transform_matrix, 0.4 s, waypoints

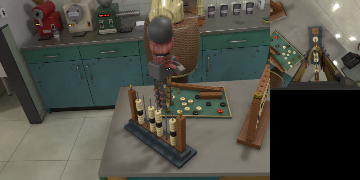R 819 -74 244, -1 0 -100, 70 -71 -1, 25. Base. Camera 1549 -78 781, -83 -12 -54, -6 99 -12
matrix: 0.714 0.700 -0.014 0.819 0.700 -0.714 -0.001 -0.074 -0.011 -0.010 -1.000 0.244; gripper: 0.025
base: 0.000 0.000 0.000

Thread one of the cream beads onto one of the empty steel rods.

matrix: 0.714 0.700 -0.012 0.818 0.700 -0.714 0.001 -0.075 -0.008 -0.009 -1.000 0.193; gripper: 0.019
